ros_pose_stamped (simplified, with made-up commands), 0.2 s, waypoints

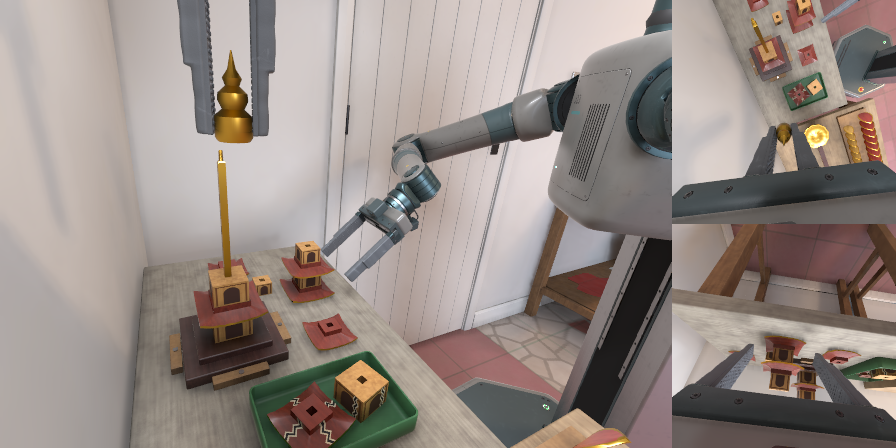R 546 73 57, 58 50 -64, -66 75 0, 110. L 542 487 377, 0 1 -100, -88 -47 0, 26. Base. Camera 403 718 396, 22 -91 -35, -96 -26 6
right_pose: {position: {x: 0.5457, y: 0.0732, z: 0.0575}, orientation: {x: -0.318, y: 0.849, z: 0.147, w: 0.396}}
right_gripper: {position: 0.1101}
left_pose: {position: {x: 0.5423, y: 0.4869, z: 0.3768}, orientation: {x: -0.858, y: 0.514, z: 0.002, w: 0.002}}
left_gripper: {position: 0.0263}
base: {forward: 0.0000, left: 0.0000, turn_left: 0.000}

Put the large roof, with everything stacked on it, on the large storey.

right_pose: {position: {x: 0.5492, y: 0.0762, z: 0.0550}, orientation: {x: -0.318, y: 0.849, z: 0.147, w: 0.396}}
left_pose: {position: {x: 0.5423, y: 0.4866, z: 0.3772}, orientation: {x: -0.858, y: 0.514, z: 0.002, w: 0.002}}
left_gripper: {position: 0.0004}
base: {forward: 0.0000, left: -0.0001, turn_left: 0.000}
